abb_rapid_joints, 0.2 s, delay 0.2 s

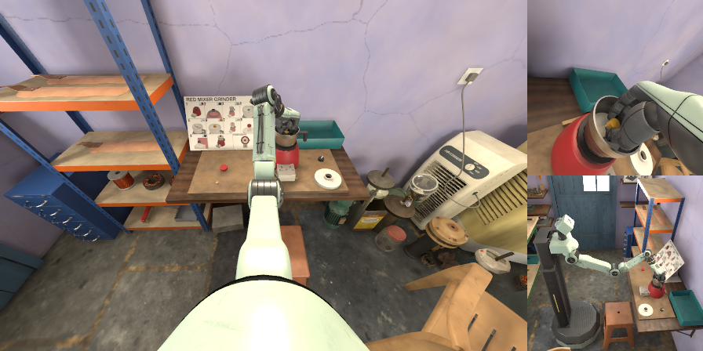R joints 0 59 70 -33 -97 38, 847 -109 200, 9 -9 -99, 61 -78 13, 16, tips 19 38 148, 31 74 150, 8 74 150, -14 51 68. Torso joints 464. Base. Head 0 46. Camera 111 0 665, 69 0 -72, 0 -100 0
MoveAbsJ [0.4,59.3,70.3,-33.0,-96.8,37.9], vmax, fine, tool0;
g_MoveTo 16.3;
Set_thumb [19.5,38.4,148.3];
Set_index [31.0,73.7,149.9];
Set_middle [8.3,74.0,149.7];
Set_ring [-13.7,50.7,67.8];
Set_torso [463.6];
Set_base [0.0,0.0,0.0];
Set_head [-0.1,46.0];

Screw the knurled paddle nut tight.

MoveAbsJ [-2.6,67.6,51.7,-44.1,-101.9,59.8], vmax, fine, tool0;
g_MoveTo 17.4;
Set_thumb [19.4,37.1,148.4];
Set_index [31.0,74.7,149.9];
Set_middle [8.3,75.0,149.7];
Set_ring [-13.7,49.8,68.5];
Set_head [-0.2,46.0];
